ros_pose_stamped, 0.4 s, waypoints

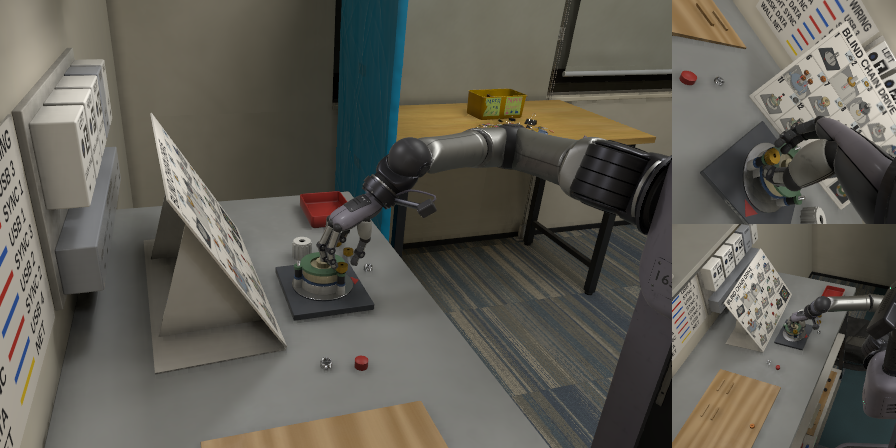R 388 -407 80, 10 -3 -99, 97 -21 10, 27, tips 13 20 104, 20 58 105, 5 59 105, -8 34 56. Base. Camera 872 263 546, -51 -74 -43, -83 56 4
pose: {position: {x: 0.3884, y: -0.4066, z: 0.0803}, orientation: {x: 0.777, y: 0.627, z: 0.031, w: 0.041}}
gripper: {position: 0.0266}
thumb: {thumb_x: 0.0125, thumb_y: 0.0195, thumb_z: 0.1044}
index: {index_x: 0.0197, index_y: 0.0582, index_z: 0.1048}
middle: {middle_x: 0.0053, middle_y: 0.0592, middle_z: 0.1050}
ring: {ring_x: -0.0081, ring_y: 0.0340, ring_z: 0.0556}
base: {forward: 0.0000, left: 0.0000, turn_left: 0.000}

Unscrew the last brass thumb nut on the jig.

pose: {position: {x: 0.3906, y: -0.4068, z: 0.0741}, orientation: {x: 0.967, y: 0.248, z: 0.013, w: 0.061}}
gripper: {position: 0.0265}
thumb: {thumb_x: 0.0124, thumb_y: 0.0196, thumb_z: 0.1044}
index: {index_x: 0.0201, index_y: 0.0589, index_z: 0.1053}
middle: {middle_x: 0.0051, middle_y: 0.0592, middle_z: 0.1049}
ring: {ring_x: -0.0081, ring_y: 0.0339, ring_z: 0.0552}
